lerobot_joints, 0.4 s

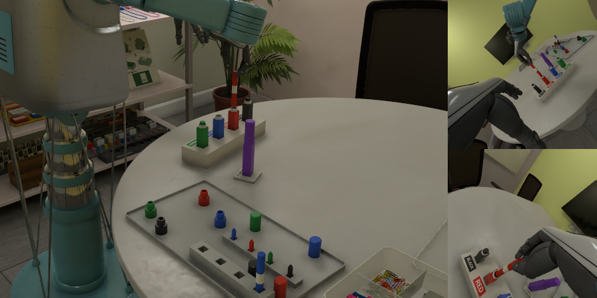R joints 70 58 -82 135 42 -115 128, 390 -299 226, 3 -1 -100, 53 -85 2, 7, tips 16 36 124, 21 58 126, 4 57 125. L joints 61 24 -60 88 90 -60 -41, 479 -11 234, 1 -26 -97, -4 97 -26, 96, tips 15 12 123, 21 -106 124, 4 -106 125. Torso joints 352. Base. Camera -721 -1360 747, 64 63 -45, 71 -70 2
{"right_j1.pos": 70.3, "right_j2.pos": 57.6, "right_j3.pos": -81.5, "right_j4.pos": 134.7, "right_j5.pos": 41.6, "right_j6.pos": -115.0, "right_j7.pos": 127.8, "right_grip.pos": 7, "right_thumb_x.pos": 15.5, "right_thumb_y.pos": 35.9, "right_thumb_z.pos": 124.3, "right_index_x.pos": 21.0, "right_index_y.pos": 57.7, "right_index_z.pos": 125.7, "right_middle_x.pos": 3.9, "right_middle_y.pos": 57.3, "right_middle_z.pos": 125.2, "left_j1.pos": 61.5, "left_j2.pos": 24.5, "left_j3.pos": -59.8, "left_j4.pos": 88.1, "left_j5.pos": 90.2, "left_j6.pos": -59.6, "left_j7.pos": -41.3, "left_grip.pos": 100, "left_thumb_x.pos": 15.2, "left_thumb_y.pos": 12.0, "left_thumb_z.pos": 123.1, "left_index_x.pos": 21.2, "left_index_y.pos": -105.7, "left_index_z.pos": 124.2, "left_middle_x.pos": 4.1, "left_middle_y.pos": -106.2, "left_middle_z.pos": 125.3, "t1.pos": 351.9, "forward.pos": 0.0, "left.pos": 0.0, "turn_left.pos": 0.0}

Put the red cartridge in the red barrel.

{"right_j1.pos": 69.6, "right_j2.pos": 57.5, "right_j3.pos": -82.1, "right_j4.pos": 134.3, "right_j5.pos": 40.4, "right_j6.pos": -114.4, "right_j7.pos": 128.0, "right_grip.pos": 0, "right_thumb_x.pos": 16.3, "right_thumb_y.pos": 45.7, "right_thumb_z.pos": 121.3, "right_index_x.pos": 20.4, "right_index_y.pos": 50.7, "right_index_z.pos": 123.4, "right_middle_x.pos": 4.2, "right_middle_y.pos": 53.9, "right_middle_z.pos": 123.5, "left_j1.pos": 61.5, "left_j2.pos": 24.5, "left_j3.pos": -59.8, "left_j4.pos": 88.1, "left_j5.pos": 90.2, "left_j6.pos": -59.6, "left_j7.pos": -41.3, "left_grip.pos": 100, "left_thumb_x.pos": 15.2, "left_thumb_y.pos": 12.0, "left_thumb_z.pos": 123.1, "left_index_x.pos": 21.2, "left_index_y.pos": -105.6, "left_index_z.pos": 124.2, "left_middle_x.pos": 4.1, "left_middle_y.pos": -106.2, "left_middle_z.pos": 125.3, "t1.pos": 351.9, "forward.pos": -0.2, "left.pos": -0.1, "turn_left.pos": 0.0}
